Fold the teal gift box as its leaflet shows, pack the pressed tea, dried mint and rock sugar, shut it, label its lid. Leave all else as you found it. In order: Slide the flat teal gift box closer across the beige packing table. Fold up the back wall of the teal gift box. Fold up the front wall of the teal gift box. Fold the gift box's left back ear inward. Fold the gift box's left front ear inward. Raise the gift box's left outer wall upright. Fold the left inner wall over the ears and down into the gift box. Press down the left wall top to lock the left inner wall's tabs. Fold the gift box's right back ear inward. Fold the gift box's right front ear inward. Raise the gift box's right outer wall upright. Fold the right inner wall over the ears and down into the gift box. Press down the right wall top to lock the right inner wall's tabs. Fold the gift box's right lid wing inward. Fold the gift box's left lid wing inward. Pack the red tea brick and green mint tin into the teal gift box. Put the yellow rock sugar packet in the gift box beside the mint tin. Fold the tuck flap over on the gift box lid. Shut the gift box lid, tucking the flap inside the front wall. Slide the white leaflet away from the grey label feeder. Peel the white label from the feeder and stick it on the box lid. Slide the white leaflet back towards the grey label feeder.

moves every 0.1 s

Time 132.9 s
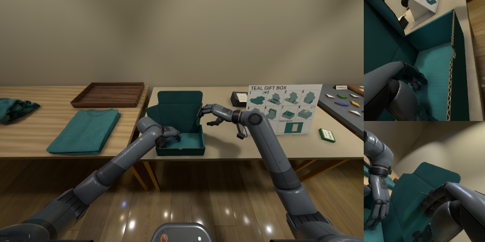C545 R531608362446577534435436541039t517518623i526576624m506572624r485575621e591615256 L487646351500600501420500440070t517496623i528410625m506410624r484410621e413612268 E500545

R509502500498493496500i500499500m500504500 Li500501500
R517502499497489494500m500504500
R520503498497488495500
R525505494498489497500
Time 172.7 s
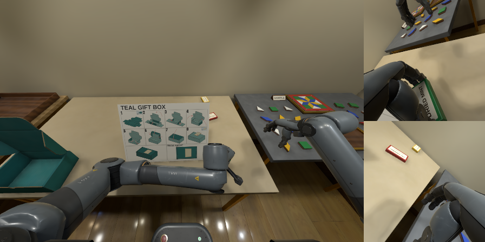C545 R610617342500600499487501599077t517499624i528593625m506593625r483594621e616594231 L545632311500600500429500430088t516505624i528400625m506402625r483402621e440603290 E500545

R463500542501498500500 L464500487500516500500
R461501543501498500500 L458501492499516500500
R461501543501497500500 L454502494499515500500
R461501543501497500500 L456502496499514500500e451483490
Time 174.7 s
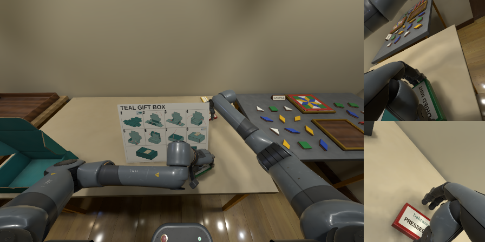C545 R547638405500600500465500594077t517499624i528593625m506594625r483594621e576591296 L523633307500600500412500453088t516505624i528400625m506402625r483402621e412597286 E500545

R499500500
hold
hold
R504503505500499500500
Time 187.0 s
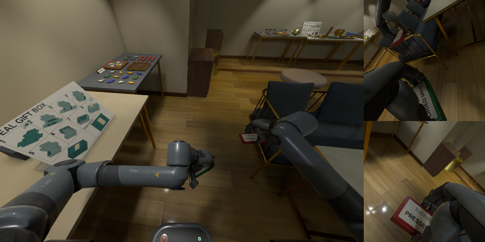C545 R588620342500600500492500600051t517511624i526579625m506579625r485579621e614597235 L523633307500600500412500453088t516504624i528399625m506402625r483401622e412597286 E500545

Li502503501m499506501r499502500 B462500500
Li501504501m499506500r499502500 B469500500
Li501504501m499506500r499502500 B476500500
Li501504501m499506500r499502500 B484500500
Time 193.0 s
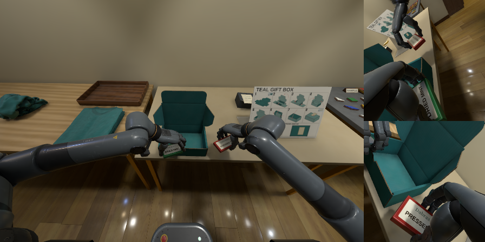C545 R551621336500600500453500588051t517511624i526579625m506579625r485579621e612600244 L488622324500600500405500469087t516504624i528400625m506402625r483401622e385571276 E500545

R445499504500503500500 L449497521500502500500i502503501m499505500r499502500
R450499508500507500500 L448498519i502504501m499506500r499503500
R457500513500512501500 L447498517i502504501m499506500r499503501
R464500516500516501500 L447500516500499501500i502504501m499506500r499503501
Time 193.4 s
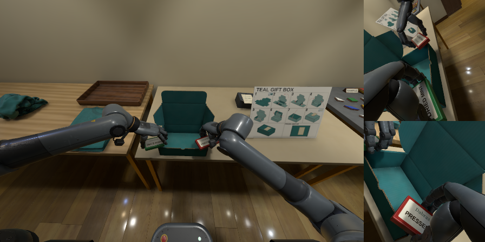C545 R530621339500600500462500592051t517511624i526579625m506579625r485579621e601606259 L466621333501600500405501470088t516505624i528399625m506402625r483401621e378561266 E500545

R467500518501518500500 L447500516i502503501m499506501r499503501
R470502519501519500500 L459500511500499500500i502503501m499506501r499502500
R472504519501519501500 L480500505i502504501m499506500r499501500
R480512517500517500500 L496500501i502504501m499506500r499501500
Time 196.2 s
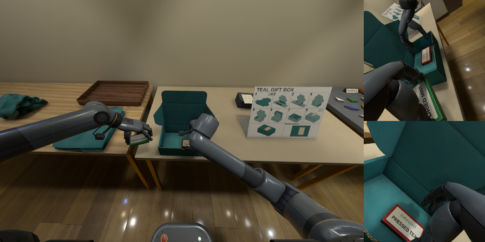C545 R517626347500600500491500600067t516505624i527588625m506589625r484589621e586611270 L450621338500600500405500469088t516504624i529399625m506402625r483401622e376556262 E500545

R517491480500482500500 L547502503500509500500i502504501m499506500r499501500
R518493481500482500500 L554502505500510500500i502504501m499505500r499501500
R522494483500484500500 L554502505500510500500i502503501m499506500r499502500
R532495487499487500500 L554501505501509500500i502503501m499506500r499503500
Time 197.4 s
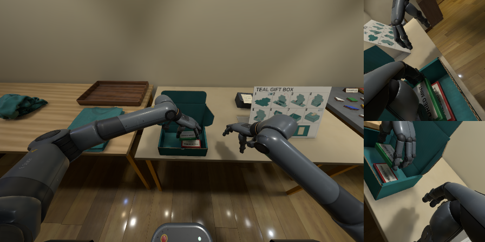C545 R565619336500600500464500593094t516491623i529601625m506602624r482603621e615596237 L510628348500600500400499494088t516504624i529399625m506402625r483401622e412577299 E500545

R540494504500518500500 L501537502i502504501m499506500r499503500
R541494503500518499500 L498526500i502503501m499506500r499503501
R535495503500516499500 L499514499i502503501m499506501r499503501
R519497502500509500500 L500507500i502504501m499506500r499503501
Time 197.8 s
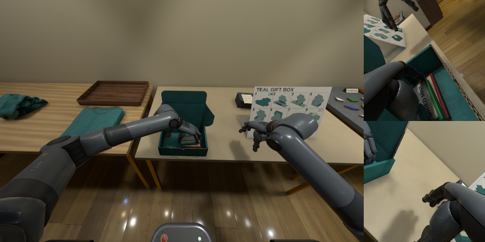C545 R581616337499600501489499599094t516491623i529601625m506603625r482603621e616595232 L510640348500600500400500494088t516504624i529399625m506402625r483401622e414582297 E500545

L500505500t500493501i501503501m499503500r499502500
Lt500499500i500501500m500501500r500500499
R499500500500500499500 L499501500t500501500i500499500m500499500r500499500
Lt500501500i500498499m500498500r500498500
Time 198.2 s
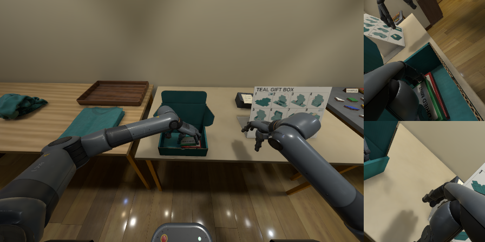C545 R583616337500600500492500600094t516491623i529601625m506603625r482603621e616595232 L510641348500600500400500494090t516507623i529399625m506401625r483401621e415583297 E500545

Lt500501500i500497499m500497500r500497500
Lt500501500i500496499m500497500r500497500
Lt501502500m500497500r500497500
hold
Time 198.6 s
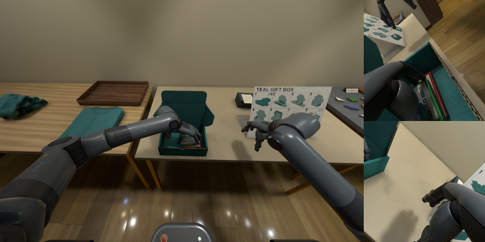C545 R583616337500600500492500600094t516491623i529601625m506603625r482603621e616595232 L510641348500600500400500494096t516509623i529396624m506398625r482397622e414583297 E500545

Lt501502500m500497500r500498500
hold
R500500501
Lt500501500
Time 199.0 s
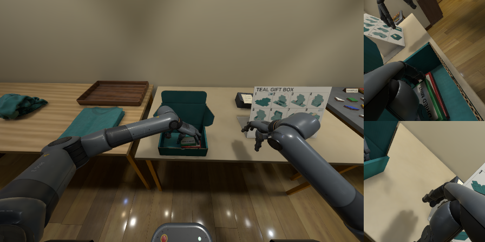C545 R583616338500600500492500600094t516491623i529601625m506603625r482603621e616595232 L510641348500600500400500494096t517510622i529395624m506395625r482395621e414583297 E500545

Lt500501500
Lr500499500
Lm500499499
L500499500t500501499i500499499m500498499r500498500
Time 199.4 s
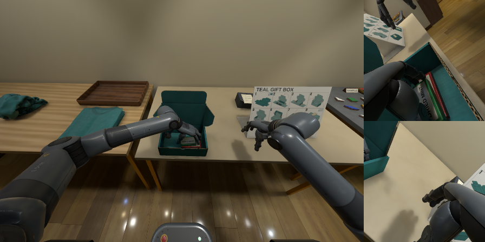C545 R583616338500600500492500600094t516491623i529601625m506603625r482603621e616595232 L510641348500600500400500494096t517511622i529395624m506395625r482394621e414583297 E500545

L500492500
L500482499e496489503
L497468497500499500500t500501500i500499500
L492457494500498500500
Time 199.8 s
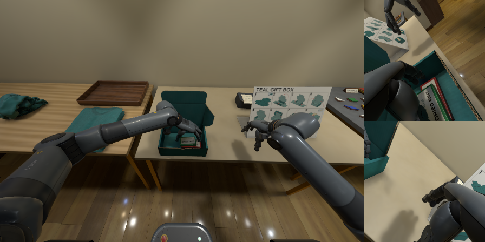C545 R583617338500600500492500600094t516491623i529601625m506603625r482603621e615595232 L509631348500600500400500493096t517513622i529394623m506393624r482393621e412579298 E500545

L482456487500495500500
L472461481500492500500
R499499499 L467463481500491500500
L467460485500491499500
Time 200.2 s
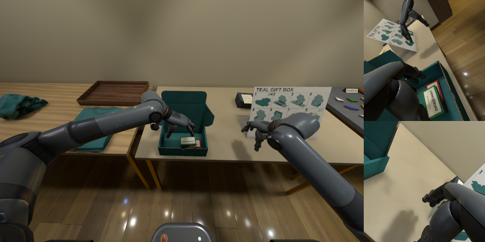C545 R583616338500600500492500600094t516491623i529601625m506603625r482603621e616595232 L498614341501600501402501482096t517513622i529394623m506393624r482393621e399572292 E500545

L469456490499491499500
L470455494499492499500
L471453496500492498500
L471453497500492498500e478471478
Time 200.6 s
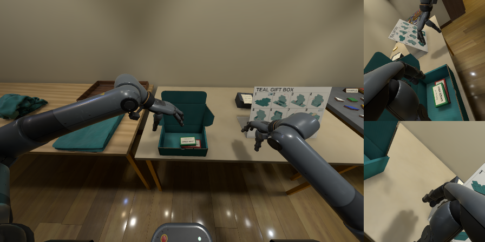C545 R583616337500600500492500600094t516491623i529601625m506603625r482603621e616595232 L485594338503600502405503470096t517513622i529394623m506393624r482393621e388562283 E500545

L470452497500492498500
L471452497500492498500
L471452497501492498500
L471452497501492498500
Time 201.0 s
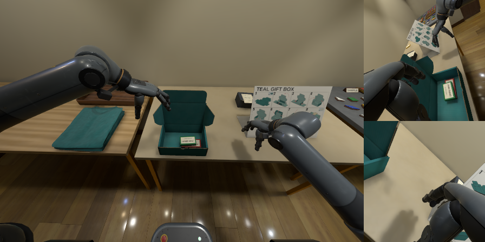C545 R583616338500600500492500600094t516491623i529601625m506603625r482603621e616595232 L472573337506600504409507458096t517513622i529394623m506393624r482393621e381549273 E500545

L471453496500492498500
L472455497500493498500
L481469498500495499500e496484485
L493487499e499490494
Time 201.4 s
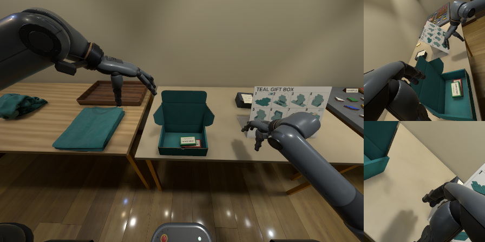C545 R583616338500600500492500600094t516491623i529601625m506603625r482603621e616595233 L463558336508600505413509451096t517513622i529394623m506393624r482393621e378540264 E500545

Le500498500
L500501501
hold
hold
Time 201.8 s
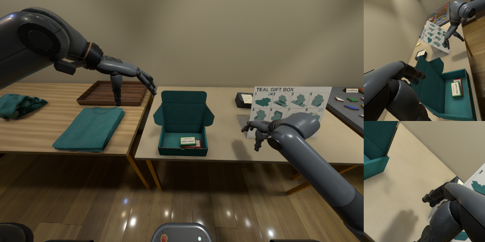C545 R583616338500600500492500600094t516491623i529601625m506603625r482603621e616595232 L463558336507600504414509450096t517513622i529394623m506393624r482393621e378540263 E500545

hold
hold
hold
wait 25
B500500498
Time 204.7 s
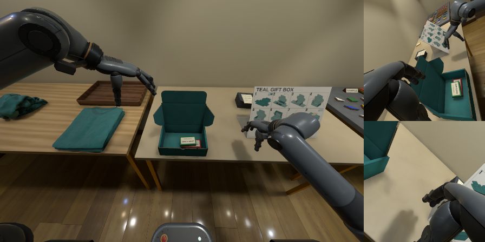C545 R583616338500600500492500600094t516491623i529601625m506603625r482603621e616595232 L463558336507600504414509450096t517513622i529394623m506393624r482393621e378540263 E500545

B500500493
B501500484
B501500473
L502500501 B502500464
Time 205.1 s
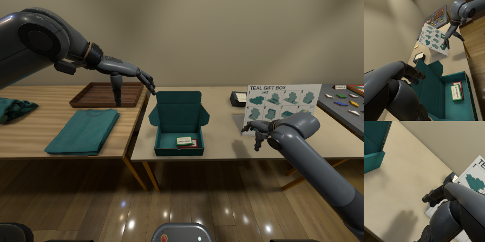C545 R583616338500600500492500600094t516491623i529601625m506603625r482603621e616595234 L463558336508600505414509450096t517513622i529394623m506393624r482393621e377540262 E500545

R502500500 B502500457
B503500451
R501500499 B503500445
B503500438
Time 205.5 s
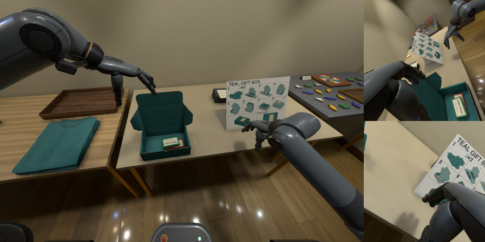C545 R583616337500600500492500600094t516491623i529601625m506603625r482603621e615595234 L463558337507600504414509450096t517513622i529394623m506393624r482393621e377540261 E500545

L501500500 B503500432
B504500427
B504500423
R501500500 B504500420
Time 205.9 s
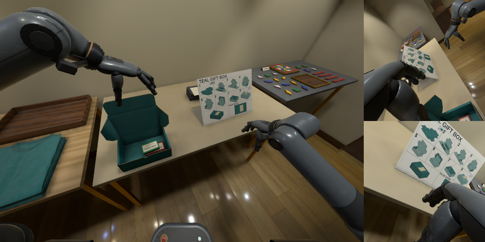C545 R583616337500600500492500600094t516491623i529601625m506603625r482603621e615595235 L463559337507600504414509450096t517513622i529394623m506393624r482393621e376540260 E500545

B504500416
L501499499 B504500415
B504500415
B504500415
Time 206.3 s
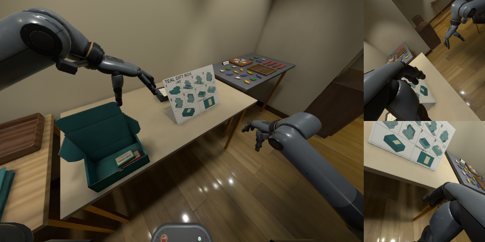C545 R583616337500600500492500600094t516491623i529601625m506603625r482603621e615595235 L463558337507600504414509450096t517513622i529394623m506393624r482393621e376540260 E500545

B504500416
B505500418
B505500421
B504500425
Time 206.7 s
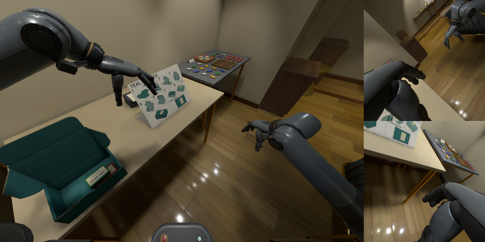C545 R583616337500600500492500600094t516491623i529601625m506603625r482603621e615595235 L463558336507600504414509450096t517513622i529394623m506393624r482393621e377540260 E500545

B503500430
B503500436
L499500499 B503500443
R499500500 B503500449
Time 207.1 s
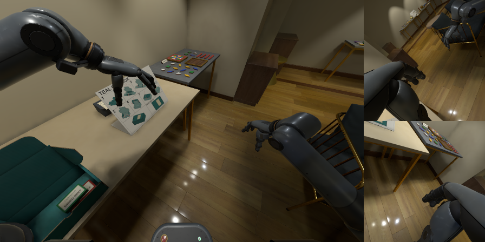C545 R583616337500600500492500600094t516491623i529601625m506603625r482603621e615595234 L463558337507600504414509451096t517513622i529394623m506393624r482393621e377540262 E500545

L499500500 B502500456
B502500464
R499500500 L499499499 B502500472
B501500481
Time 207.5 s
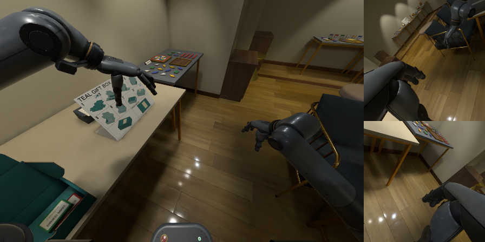C545 R583616337500600500492500600094t516491623i529601625m506603625r482603621e615595232 L463558336507600504414509451096t517513622i529394623m506393624r482393621e378540264 E500545

B500500490
R499499500 L498500499 B502500497
R499499500 B506500501
B513500501
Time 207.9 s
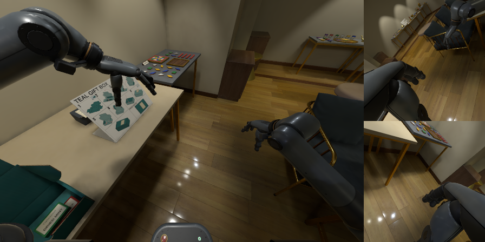C545 R583616338500600501492499600094t516491623i529601625m506603625r482603621e616595232 L463558336507600505414509451096t517513622i529394623m506393624r482393621e378540264 E500545

B520500500
B528500500
B534500499
L500501502 B540500499
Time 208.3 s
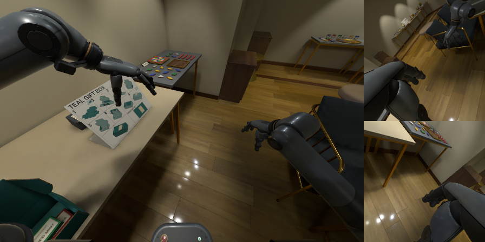C545 R583616338500600501492499600094t516491623i529601625m506603625r482603621e616595233 L463558336507600505414509450096t517513622i529394623m506393624r482393621e378540264 E500545

B546500499
B552500499
B557500499
B562500500
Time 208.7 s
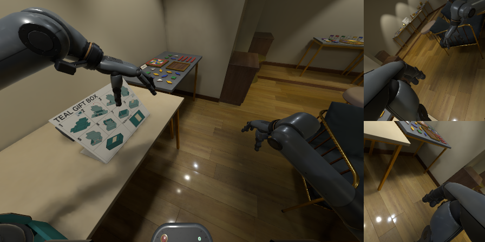C545 R583616338500600501492499600094t516491623i529601625m506603625r482603621e616595229 L463558336507600505414509450096t517513622i529394623m506393624r482393621e378540260 E500545

B565500500
B568500500
B570500500
B573500500
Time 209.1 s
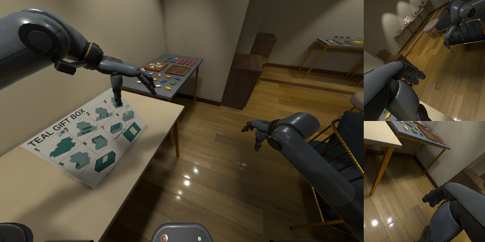C545 R583616338500600501492499600094t516491623i529601625m506603625r482603621e616595229 L463558336507600505414509451096t517513622i529394623m506393624r482393621e378540260 E500545

B573500500
B573500500
B572500501
B571500501
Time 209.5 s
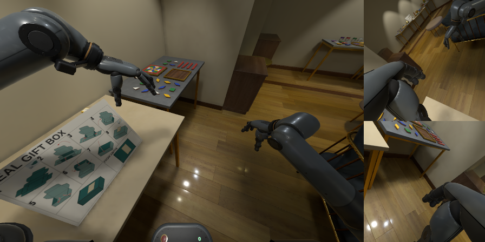C545 R583616338500600500492500600094t516491623i529601625m506603625r482603621e616595228 L463558336507600504414509450096t517513622i529394623m506393624r482393621e378540260 E500545

B570500500
B567500500
B564500500
B560500500
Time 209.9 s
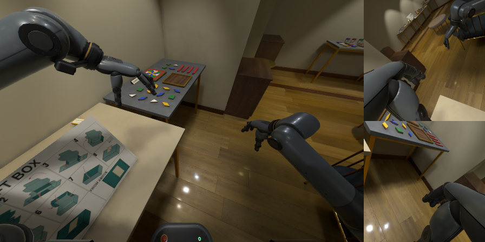C545 R583616337500600500492500600094t516491623i529601625m506603625r482603621e616595232 L463559336507600504414509450096t517513622i529394623m506393624r482393621e378540263 E500545

B555500500
B550500500
B544500500
B538500500
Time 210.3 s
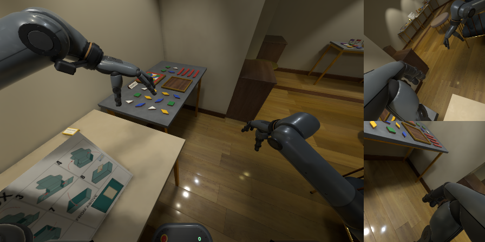C545 R583616337500600500492500600094t516491623i529601625m506603625r482603621e616595230 L463559336507600504414508450096t517513622i529394623m506393624r482393621e378540261 E500545

B532500500
B525500500
B517500500
B510500501
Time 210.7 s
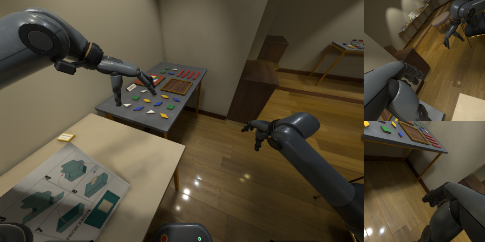C545 R583617337500600500492500600094t516491623i529601625m506603625r482603621e616595231 L463559336507600504414508450096t517513622i529394623m506393624r482393621e378540262 E500545

hold
B501500506
B502500513
B503500523
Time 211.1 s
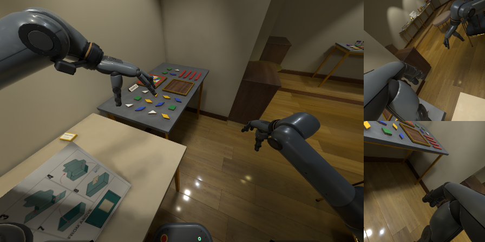C545 R583616338500600501492499600094t516491623i529601625m506603625r482603621e615595233 L463558336507600505414509451096t517513622i529394623m506393624r482393621e377540264 E500545

B504500531
R498500501 B506500538
L499500499 B507500544
B508500551
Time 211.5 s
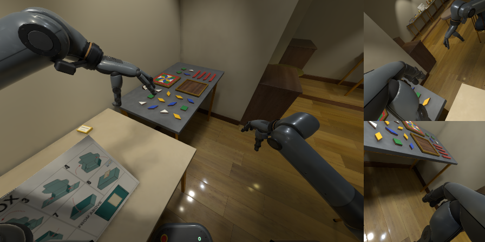C545 R582616338500600500492500600094t516491623i529601625m506603625r482603621e616595232 L463558336507600505414509450096t517513622i529394623m506393624r482393621e378540263 E500545

L499500500 B508500557
R499500501 B509500563
B510501568
B511501573
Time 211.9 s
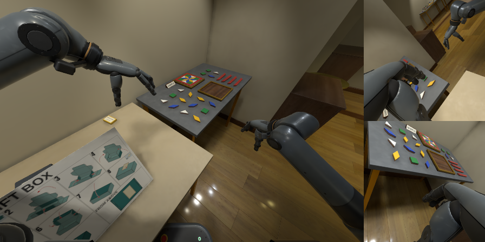C545 R582616338500600500492500600094t516491623i529601625m506603625r482603621e615595233 L462558336507600505414509450096t517513622i529394623m506393624r482393621e377540263 E500545

L499500500 B512501577
B512501580
B512501583
B512501584
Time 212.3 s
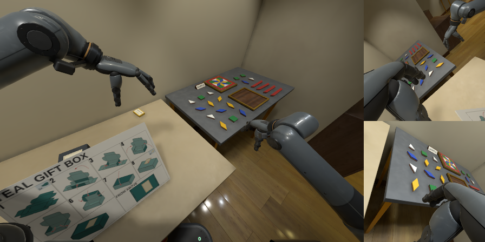C545 R582616338500600500492500600094t516491623i529601625m506603625r482603621e615595233 L462558336507600504414509450096t517513622i529394623m506393624r482393621e377540263 E500545

B513501585
L500500499500499500500 B513501586
B513501585
B512501583
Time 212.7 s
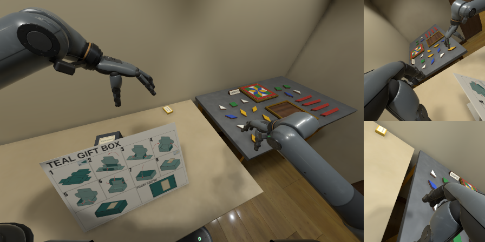C545 R582616338500600500492500600094t516491623i529601625m506603625r482603621e616595228 L462559336507600504414509450096t517513622i529394623m506393624r482393621e379540266 E500545

B512501580
B512501578
B511501574
B510501570
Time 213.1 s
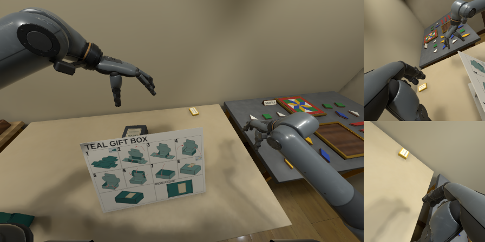C545 R582616338500600500492500600094t516491623i529601625m506603625r482603621e616595229 L462559336507600504414509450096t517513622i529394623m506393624r482393621e379540265 E500545

B510501565
B509501558
B508501552
L501500500 B507501545
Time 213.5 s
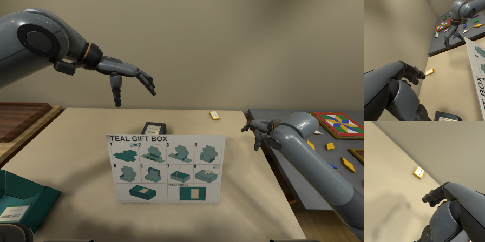C545 R582616338500600500492500600094t516491623i529601625m506603625r482603621e616595230 L462559336507600504414509450096t517513622i529394623m506393624r482393621e378540264 E500545

R501500499 B506501539
L501499500500501500500 B505501531
B503500524
B502500516
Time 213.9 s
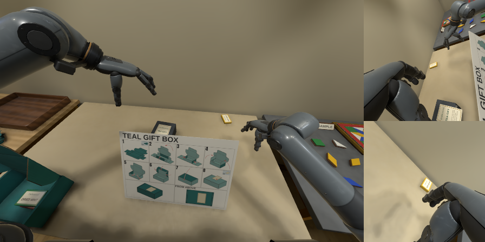C545 R582616338500600500492500600094t516491623i529601625m506603625r482603621e616595232 L463558336508600504414509451096t517513622i529394623m506393624r482393621e378540263 E500545

R501500499 L501500500 B501500509
hold
R501500499
hold
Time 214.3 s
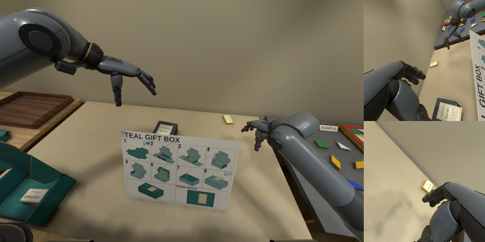C545 R583616338500600500492500600094t516491623i529601625m506603625r482603621e616595232 L463558336507600504414509450096t517513622i529394623m506393624r482393621e378540264 E500545

hold
hold
hold
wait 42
R498505522
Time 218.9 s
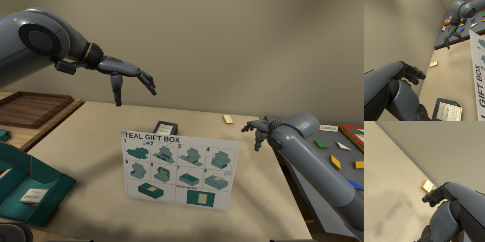C545 R583617338500600500492500600094t516491623i529601625m506603625r482603621e616595232 L463558336507600504414509450096t517513622i529394623m506393624r482393621e378540264 E500545

R496511545
R495513555
R494514556500501500500
R494513555
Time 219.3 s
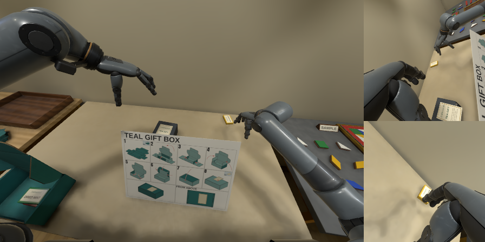C545 R581622361500600499493501600094t516491623i529601625m506603625r482603621e613596251 L463559336507600504414509450096t517513622i529394623m506393624r482393621e378540263 E500545

R494512554
R494512554
R495513554
R496515551
